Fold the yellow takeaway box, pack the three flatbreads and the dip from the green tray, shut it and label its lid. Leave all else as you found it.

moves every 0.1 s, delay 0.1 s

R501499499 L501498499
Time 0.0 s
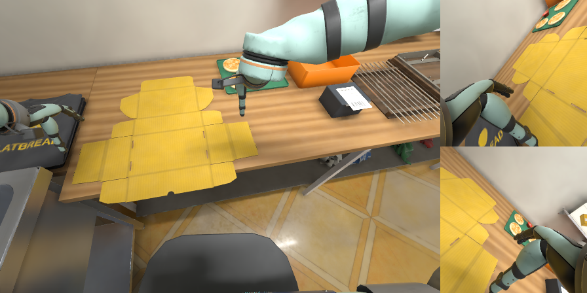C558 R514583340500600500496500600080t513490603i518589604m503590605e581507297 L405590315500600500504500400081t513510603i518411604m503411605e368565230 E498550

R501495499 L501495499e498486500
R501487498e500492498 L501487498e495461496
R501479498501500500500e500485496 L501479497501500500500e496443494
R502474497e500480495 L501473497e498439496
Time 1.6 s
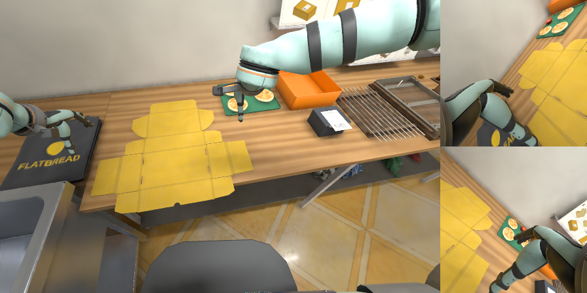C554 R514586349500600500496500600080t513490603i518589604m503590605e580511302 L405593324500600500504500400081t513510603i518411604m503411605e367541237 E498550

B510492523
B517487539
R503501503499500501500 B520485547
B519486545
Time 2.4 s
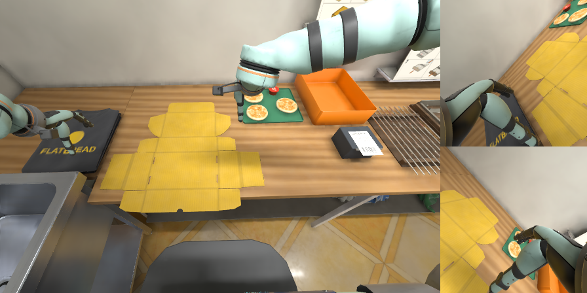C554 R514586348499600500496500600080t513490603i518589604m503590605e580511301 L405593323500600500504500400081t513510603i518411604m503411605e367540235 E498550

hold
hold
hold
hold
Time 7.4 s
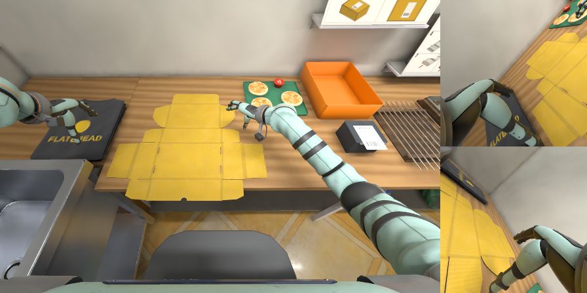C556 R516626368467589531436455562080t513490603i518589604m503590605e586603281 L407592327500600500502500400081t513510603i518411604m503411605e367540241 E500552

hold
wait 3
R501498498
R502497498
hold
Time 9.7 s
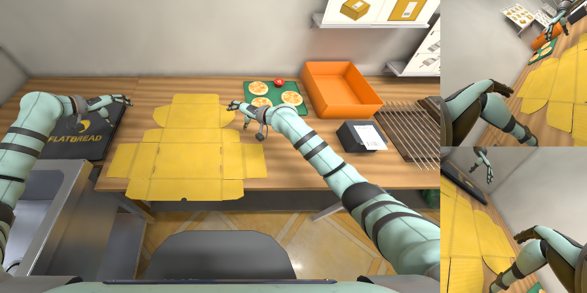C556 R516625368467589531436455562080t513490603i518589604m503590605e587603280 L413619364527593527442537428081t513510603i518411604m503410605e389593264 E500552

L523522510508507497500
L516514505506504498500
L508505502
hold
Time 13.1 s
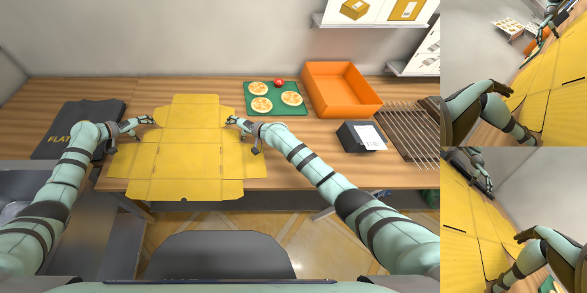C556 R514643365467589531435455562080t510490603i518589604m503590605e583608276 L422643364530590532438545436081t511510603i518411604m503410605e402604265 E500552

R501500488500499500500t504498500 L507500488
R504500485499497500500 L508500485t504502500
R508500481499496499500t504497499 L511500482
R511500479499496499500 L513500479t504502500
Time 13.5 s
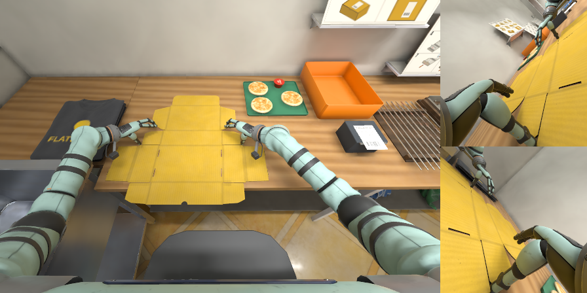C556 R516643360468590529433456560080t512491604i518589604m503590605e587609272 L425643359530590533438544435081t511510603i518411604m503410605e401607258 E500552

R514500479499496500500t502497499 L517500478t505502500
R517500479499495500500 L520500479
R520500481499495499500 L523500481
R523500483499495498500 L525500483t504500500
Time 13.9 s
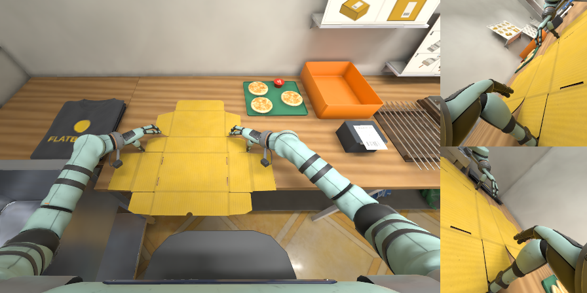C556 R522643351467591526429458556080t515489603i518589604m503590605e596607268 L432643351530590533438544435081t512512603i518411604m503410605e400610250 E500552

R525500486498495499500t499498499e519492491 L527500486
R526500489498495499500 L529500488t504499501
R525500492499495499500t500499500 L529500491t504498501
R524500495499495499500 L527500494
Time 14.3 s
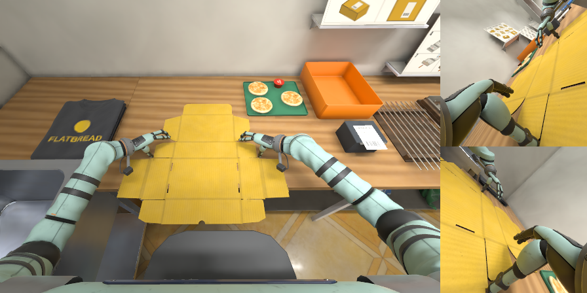C556 R533644346468592522424461552080t514488602i518589604m503590605e604604264 L443643346530590532438544435081t513513602i518411604m503410605e402612246 E500552

R522499497499496499500 L524500497t503496501
R519500498500497499500t498500500 L521500498
R513500499 L515500499
R508500500500499500500t497500499 L510500499t503496502
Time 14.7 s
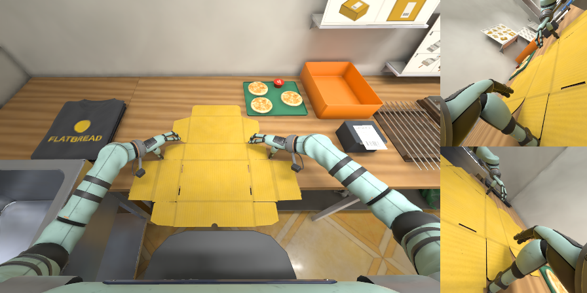C556 R542644345468593520421462548080t515489603i518589604m503590605e608601263 L452643345530590532438544435081t513512603i518411604m503410605e406614247 E500552

Rt497499499 L506500499
R501500500
Rt496498499 Lt502496501
Rt496498499
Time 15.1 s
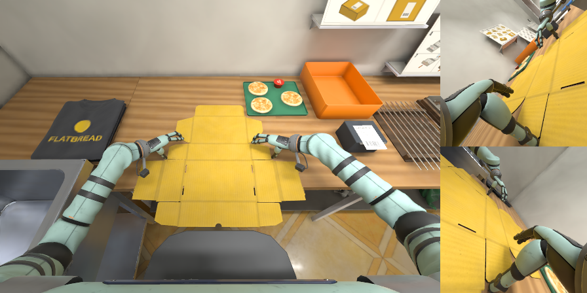C556 R543644345468593519421463548080t515490603i518589604m503590605e608601263 L454643345530590532438544436081t514511603i518411604m503410605e406615247 E500552

Rt496498499
Rt496498499
hold
Lt501497500
hold
Lt500497500
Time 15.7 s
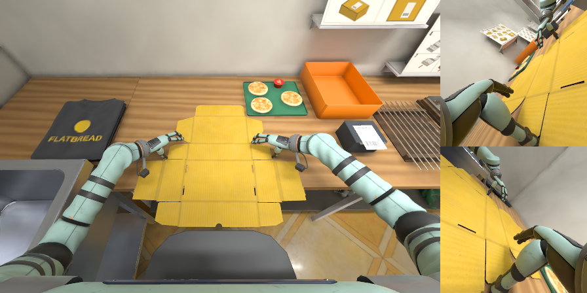C556 R543644345468593519421463548080t512489603i518589604m503590605e608601263 L454643345530590532438544435081t514510603i518411604m503410605e406615247 E500552

Rt497500500 Lt501498500
Rt497501500 Lt500498500
hold
Rt498502500
Rt499502500 Lt500499500
hold
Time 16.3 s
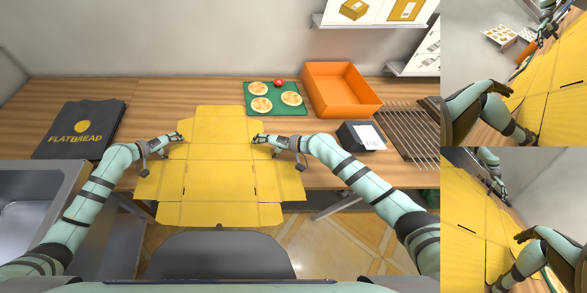C556 R543644345468593519420463548080t511490603i518589604m503590605e608601263 L454643345531589532438545436081t514507603i518411604m503410605e406615247 E500552

Rt499502501 Lt500499500
Rt500502501
Rt500503501
Rt501503500
Lt499500500
Rt501504500
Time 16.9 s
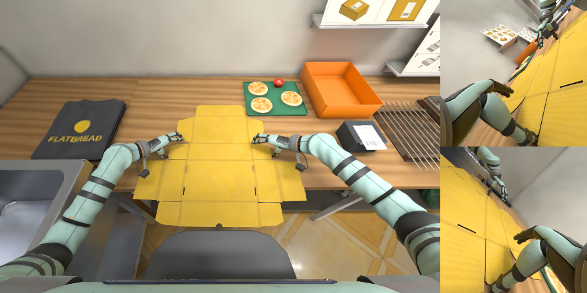C556 R543644345468593519420463548080t512492603i518589604m503590605e608601263 L454643345531589532438545436081t513506603i518411604m503410605e406615247 E500552

Rt502503501
Rt502503501
hold
Rt502502500
Rt502501500
hold
Rt502502500
hold
Rt503502500
hold
R499499499
hold
hold
hold
Lt501500500
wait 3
R499499500 L500500501
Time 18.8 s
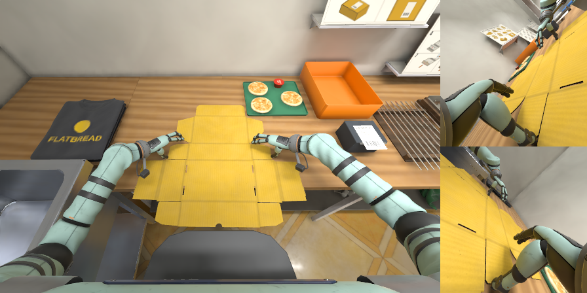C556 R543644345468593519420463548080t513494603i518589604m503590605e608601263 L454643345531589532438545436081t513506603i518411604m503410605e406615247 E500552

R499499502 L500500503 B497500500
R499499506 L500500506 B494499501
R499499508 L500500508 B491498501
R499499510 L500499510 B489498501
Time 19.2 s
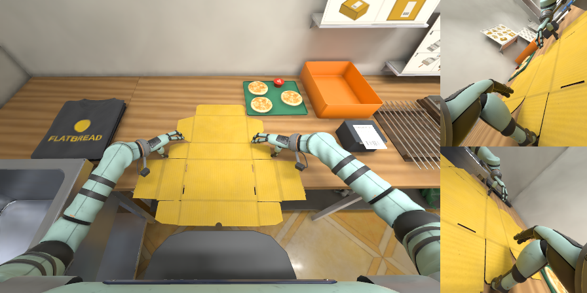C556 R543644347468593519420463548080t514494603i518589604m503590605e607601264 L454643347531590532438545435081t514506603i518411604m503410605e407614249 E500552

R499499511500501500500 L500499512 B487498502
R499499512 L500500513t500499500 B487498502
R499499511 L500499513 B487498501
R499499511 L499499512 B488499501
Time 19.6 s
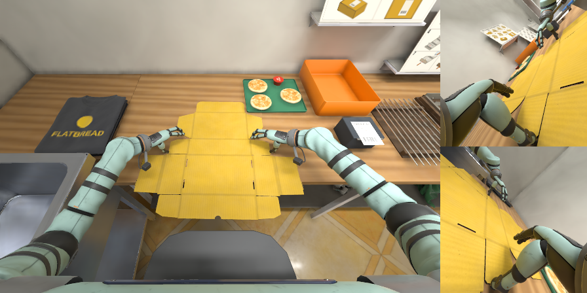C556 R543644352468593519420463548080t514494603i518589604m503590605e604601269 L453643352531590532438545436081t513506603i518411604m503410605e408613254 E500552

R499499509 L500500509501501499500t501500500 B490499501
R499499506 L500499506 B493499501
L500499503500500500500
Lt502500500
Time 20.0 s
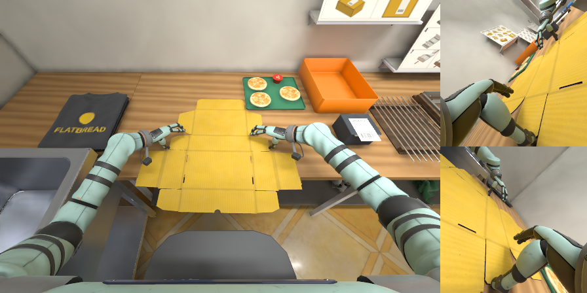C556 R542644356468593519421463548080t514494603i518589604m503590605e602601272 L453643356532589532437545437081t512506603i518411604m503410605e409612258 E500552

Rt501500501
hold
Rt500501501
L500499499
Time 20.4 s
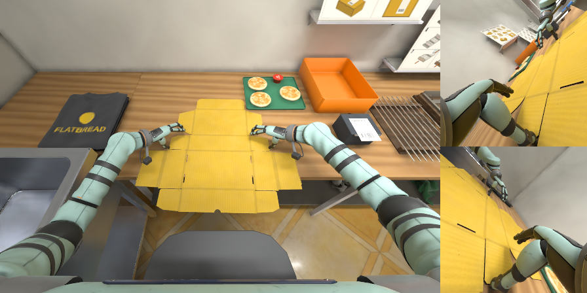C556 R542644356468593519421463548080t514494603i518589604m503590605e602600271 L453643356531589532437545436081t513506603i518411604m503410605e409612258 E500552

Rt500501500
hold
hold
Rt499500500
R500499499500500500500
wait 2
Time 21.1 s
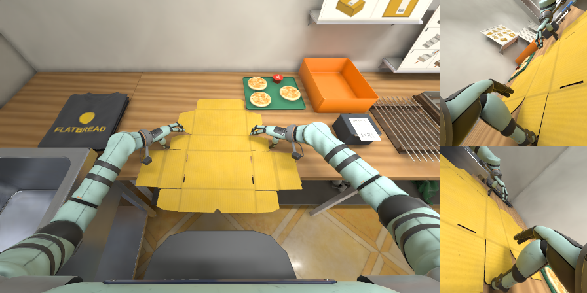C556 R543644356469593519421463548080t514494603i518589604m503590605e603600272 L453643356531589532437545436081t513506603i518411604m503410605e409612258 E500552

hold
hold
hold
hold
hold
hold
hold
hold
hold
hold
hold
hold
hold
hold
hold
hold
hold
hold
hold
hold
hold
hold
hold
hold
hold
hold
hold
hold
Rt499500500
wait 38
R505485494 L501489501500501501500
R511471487 L503481502499503502500
R517471474501499502500t500497500 L508482502498508504500t499503501
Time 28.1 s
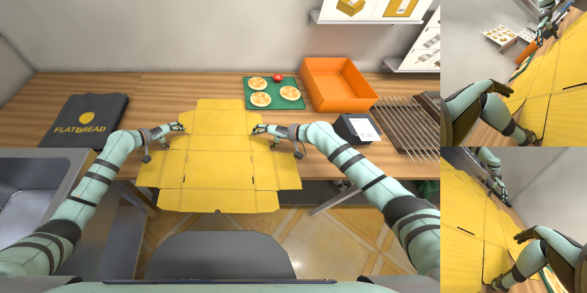C556 R545638353469593519421464549080t513494603i518589604m503590605e608598269 L454640357531590531435543437081t514506603i518411604m503410605e407611259 E500552

R520478460502498503500t500495500 L513490501497514507500t499504501
R521489449502497504500 L518497500496520510500
R521498443502497506500 L522503500495524513500t499502500
R521503441502497506500 L523506500494526514500
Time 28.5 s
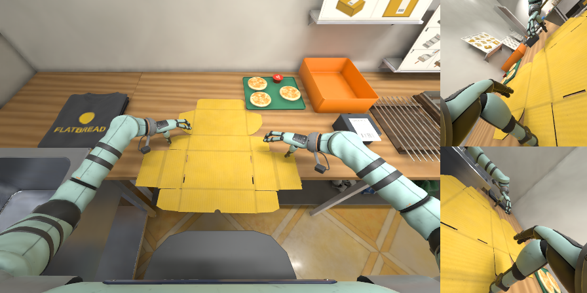C556 R554633333463591521421458545080t513489603i518589604m503590605e619595250 L461639357524596518415529456081t513510603i518411604m503410605e408604272 E500552

R521505440503496506500 L523507500493527515500
R521505439503496506500 L522508499494525514500
R521505439502496506500 L519509499495521512500
R520506440502496506500 L513512499497514508500
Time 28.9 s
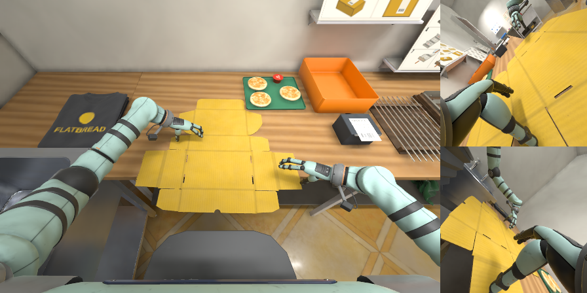C556 R563635307455586523423450539080t513489603i518589604m503590605e622594222 L470644357508600502401508490081t513511603i518411604m503410605e419595288 E500552

R517509442503496507500 L507514499498508504500
R508517449504495510500 L503515499
R497526457505493513500 L500513499500501500500
R485538467506492516500 L498510499
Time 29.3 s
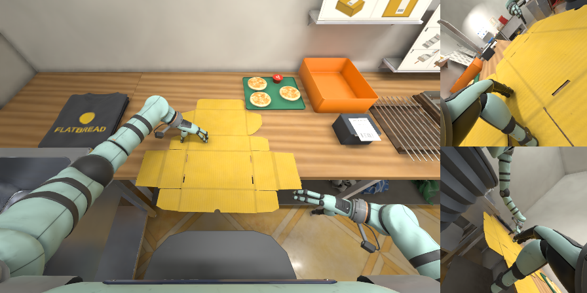C556 R567643286441577524429436530080t513489603i518589604m503590605e614597205 L472648358504600501400504497081t513513602i518411604m503411605e425594293 E500552

R475547477506492518500e464537507 Lt500497501
R468548485506492517500e457541517
R462544491505492515500e455538523 Lt501496501
R455535499503494510500e460530524
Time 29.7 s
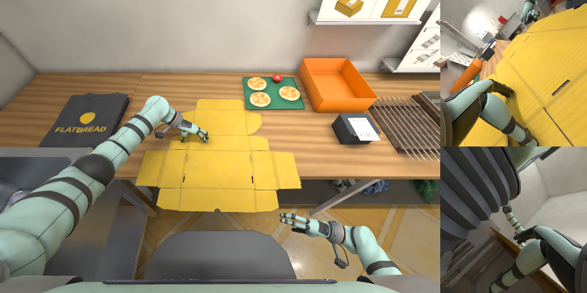C556 R554662278421557523446418515080t513489603i518589604m503590605e596613211 L472648358504600501400504497081t513513602i518411604m504411605e425594293 E500552

R451526509501497504500e467521522 Lt500495502m500499501
R453516516500499501500 Lt500494502
R458508519
R464502521 Lt500493502
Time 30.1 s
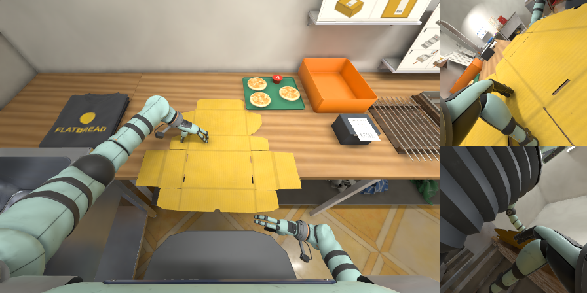C556 R534671283417552521449415513080t513490603i518589604m503590605e583621219 L472648358504600501400504497081t513513602i518411604m504410605e425594293 E500552

R469498522 Lm500499502
R471496522 Lt500493502
R473496521e491504515 Lt500493502
R483498513e497502510 Lt500493502
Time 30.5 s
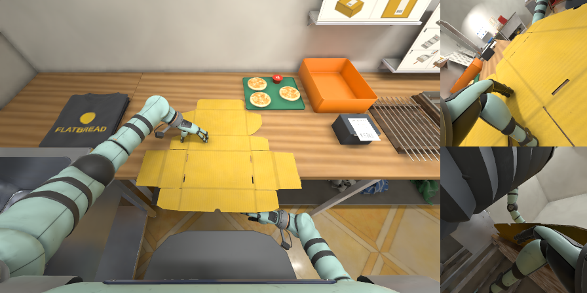C556 R521670292418553521449415513080t513490603i518589604m503590605e577623226 L472648358504600501400504497081t513512603i518411604m504410606e425594293 E500552

hold
R500499502 Lt499492502
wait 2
R500499501 Lm499500500
R500499502 Lt499491502
R499500503
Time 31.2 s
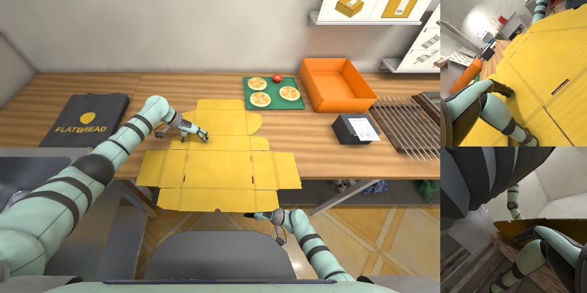C556 R520670293418553521449415513080t513490603i518589604m503590605e577624227 L472648358504600501400504497081t513512603i518411604m504410605e425594293 E500552

hold
Lm500501501
Lt499492502
Lt499493501
R500492501499500499500
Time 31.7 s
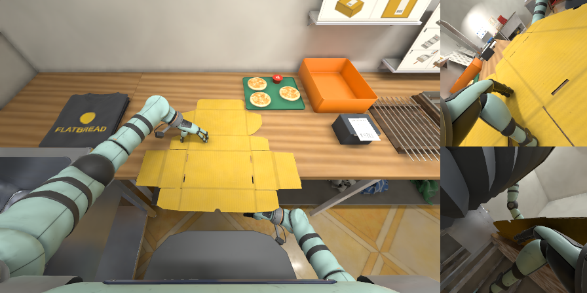C556 R519670293418553521449415513080t513490603i518589604m503590605e576624227 L472648358504600501400504497081t513512603i518411604m504410605e425594293 E500552

R500476501499501497500 Lt498494501
R501462502499502496500
R502454504499502495500 Lm499502501
R502450508498502494500
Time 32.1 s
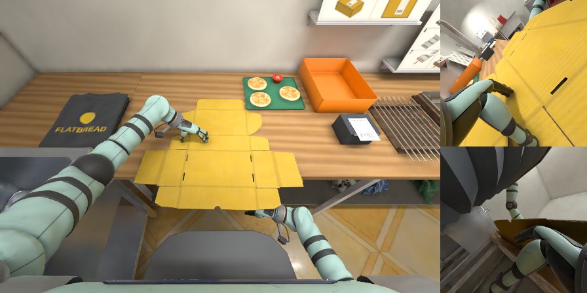C556 R520659293421558522444418515080t513490603i518589604m503589605e582621219 L472648358504600501400504497081t513512602i518411604m504409605e425594293 E500552

R502448514498503494500 Lm499502501
R503449520498503494500 Lm500503501
R504453524498503493500m500502499
R504459527497502493500
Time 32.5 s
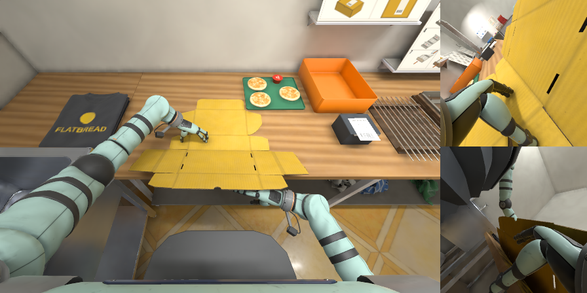C556 R521637300429567523436426520080t513490603i518589604m504588606e593618222 L472648358504600501400504497081t513512602i518411604m503409605e425594293 E500552

R505464530497502494500
R505467531498502494500m500502499
R505469531498502493500
R504475525498502494500m499502500
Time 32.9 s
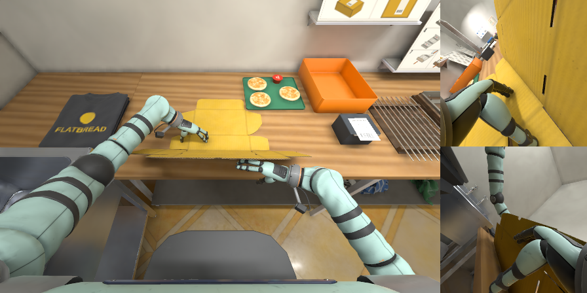C556 R524622312438575522429434525080t513489603i518589604m504589605e602613239 L472648358504600501400504497081t513512602i518411604m503410605e425594293 E500552

R502487513 Lm500503502
R500496504
Lm500504502
Lt497493501
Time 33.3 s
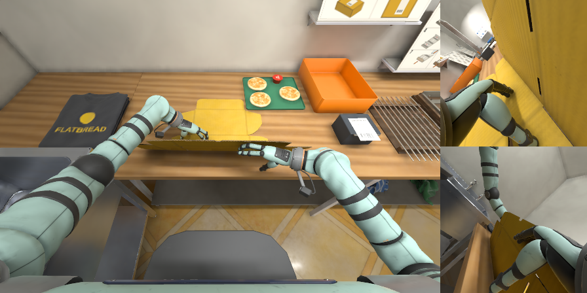C556 R525617317441578522427437526080t513489603i518589604m504591605e604611243 L472648358504600501400504497081t513512602i518411604m503410605e425594293 E500552

R500500501499500500500m499500500
hold
hold
hold
R491516486501499504500m499499500 Lm501505501
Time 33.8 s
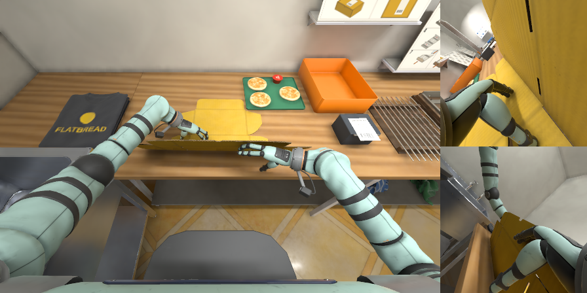C556 R525617317441578522427437527080t513489603i518589604m503591605e604611243 L472648358504600501400504497081t513512602i518411604m503409605e425594293 E500552

R483532471503498508500e473520459
R479538466503498510500e466520454
R477539468503498509500e465514461
R475541473502497508500e465511471
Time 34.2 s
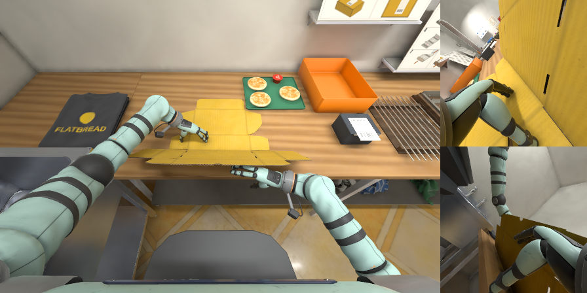C556 R516633303430568523436427521080t513489603i518589604m503590605e591619224 L472648358504600501400504497081t513512602i518411604m503410605e425594293 E500552

R474543479502497507500m501500500
R473544484502497506500 Lm500505501
R474544488502497506500 L499509498
R479542493501498505500e480506511 L502500497m500506501
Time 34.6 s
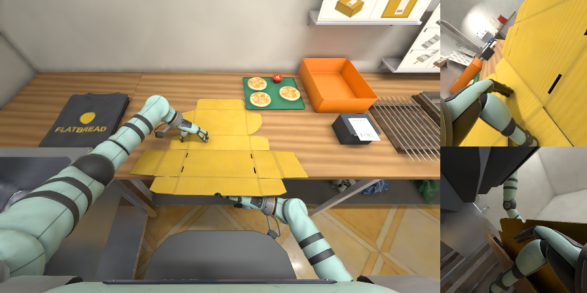C556 R505652294422559522444419516080t513489603i518589604m503590605e576623220 L472648358504600501400504497081t512512602i518411604m503409605e425594293 E500552

R483540496501498504500e485505517 L506489493499499500500
R488536498501498503500 L515480485500498500500t499495501m501504501
R491530499501498503500 L524476476500498501500t501501501m500498500
R496517498 L531478468500498501500t502503500m500496499
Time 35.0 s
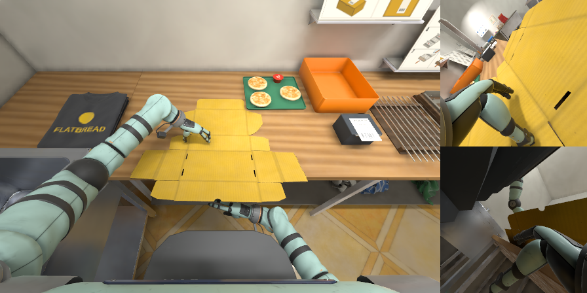C556 R499668292418553521449415513080t513489603i518589604m504590605e568625226 L479642351502600500400502495080t510506603i518411604m504415606e420595288 E500552

L536483465500497501500t503504500m500496499
L536491465499498499500t502503499
R500499500 L533500468499499498500
L525510475t500501500m500499500
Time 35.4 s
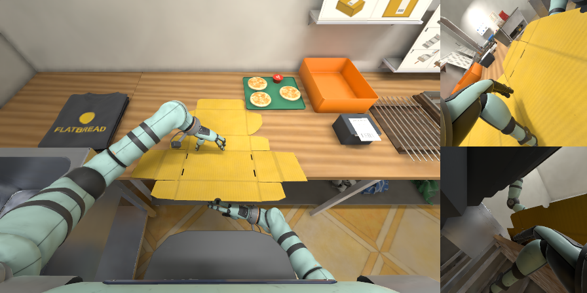C556 R498669292418553521449415513080t513489603i518589604m504590605e567625228 L494638337502600501400502492081t513510603i518411604m503411605e420600285 E500552

L516517483500500498500
L508520491e509514488
L503520496
L500519499500500499500
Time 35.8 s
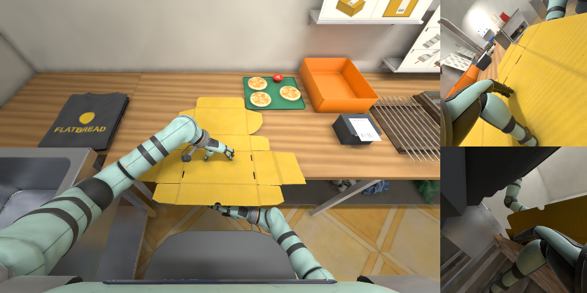C556 R498669292418553521449415513080t513489603i518589604m504590605e567625228 L498647333503600500400503492081t513511603i518411604m503410605e424605281 E500552

L500515499
L499510499
hold
Lt501497501
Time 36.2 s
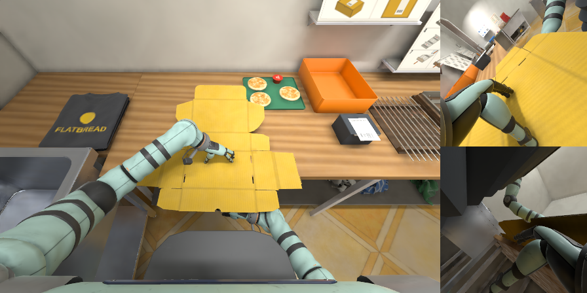C556 R498669293418553521449415513080t513489603i518589604m504590605e567625229 L499648334504600501400504491081t512513602i518411604m503411605e425606281 E500552

hold
Lt501496501
R501497500500501499500 Lt501495502m500498501
R501496499
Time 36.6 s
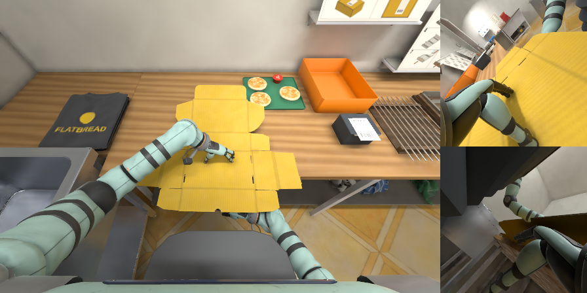C556 R498669293418553521448416513080t513489603i518589604m504590605e568625228 L499648334504600501400504491081t512513602i518411604m504411604e425606281 E500552

Lt501494502
Lt501494502
Lm500498501
Lt501493502
R500497501499499499500
R504489499498494496500 Lt502493502m500498501
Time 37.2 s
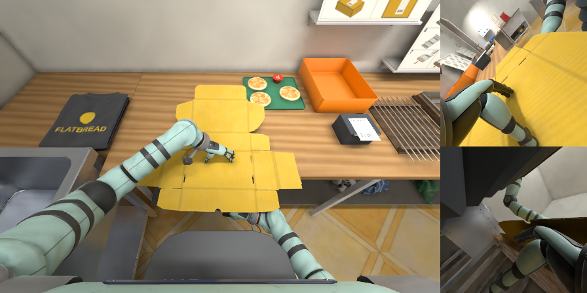C556 R498669293419554521448416513080t513489603i518589604m504590605e568625227 L499648334504600501400504491081t512512603i518411604m504411605e425606281 E500552

R508480496498490493500
R508475497497495490500 Lt502492502m500498501
R506471500497502488500m500504499
R506470504497508486500m500506498 Lt501491503
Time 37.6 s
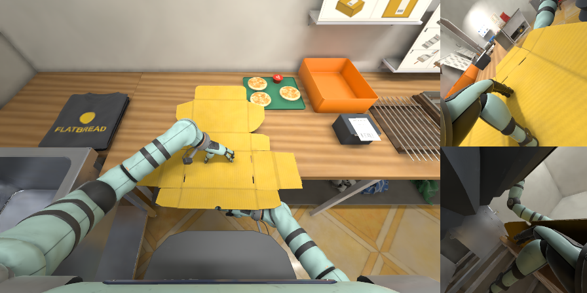C556 R501661291425565513436424512080t513489603i518589604m503586606e579623225 L499648334504600501400504492081t513513602i518411604m504411605e425605281 E500552

R506471508497511485500m500506498 Lm499497501
R508471512496509486500 Lt501490503
R510473515496506487500m499507498
R511476518496502488500
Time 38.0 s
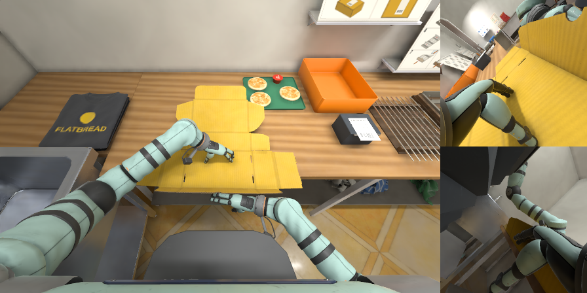C556 R505650295444581517423441525080t513489603i518589604m505589606e590620226 L499648334504600501400504492081t512511603i518411604m503410606e425605281 E500552

R512479519495500488500m498504498 Lt502491502
R512482521495499487500 Lm500499500
R510485524495498486500m497503499
R507491525495498486500 Lt503491503
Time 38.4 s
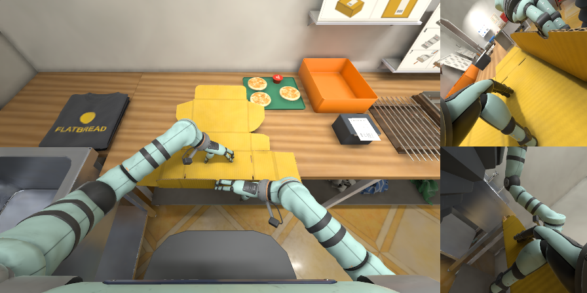C556 R510642302461591512413459527080t513489603i518589604m506591604e595617241 L499648334504600501400504492081t512511603i518411604m503410606e425605281 E500552

R505496525495498486500m496502500
R503500521496499488500m495501500
R502502514497500492500m495499500 Lt503490502
R502502500500501501500m494498501
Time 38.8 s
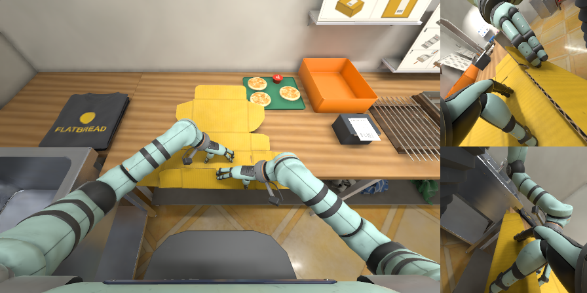C556 R511640310478597506406477526080t513489603i518589604m506593604e595614255 L499648334504600501400504492081t513511603i518411604m504410605e425605281 E500552

R502503486503502510500m494497501
R504509476504503516500e502508448
R508515472505503519500m498495501e503505441 Lm499500501
R516521474506502519500e508498447 Lt502491502
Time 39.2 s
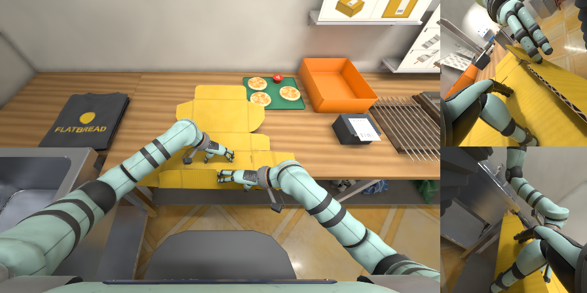C556 R512642303462592511412460527080t513490603i518589604m501592604e597617236 L499648334504600501400504492081t513511603i518411604m504409605e425605281 E500552

R526527478505500518500m499496501e508494455 Lt502492502
R537527483504498516500m500498501e505493465 L500510500499500499500t502494501
R545523487504497514500m501499501 Lt502495501
R549518490504496512500m503501500 Lt502495500
